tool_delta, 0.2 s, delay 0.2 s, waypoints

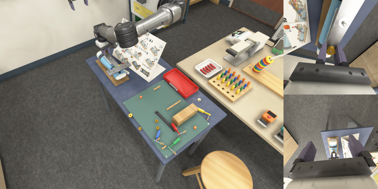R -445 586 1228, 0 100 0, 76 0 64, 94. L -262 787 968, -1 100 2, -71 1 -71, 24. Base. Camera 927, 0 80 60, 100 1 0

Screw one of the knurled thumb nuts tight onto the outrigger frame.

R500500500 L501500499500500499508 B499500500
